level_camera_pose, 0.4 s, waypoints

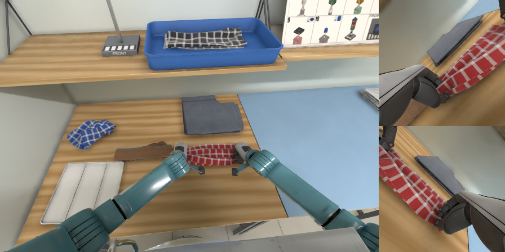R 209 674 350, 0 100 6, -9 -6 99, 3, tips 16 39 123, 20 57 125, 4 57 124. L -29 675 351, 0 100 7, 1 7 -100, 1, tips 17 -40 123, 21 -56 124, 4 -56 124. Base. Head -6 52. Camera 1470, 0 78 62, 100 0 0
R552669338500600506491494599003t500500500i500500500m500500500 L493669338500600507501507400001t500500500i500500500m500500500 B500500500 E500500

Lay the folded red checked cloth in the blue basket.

R552667338500600506491494599000t501514495i500489496m500497499 L492667338500600506502506400000t500487495i499510496m500504499
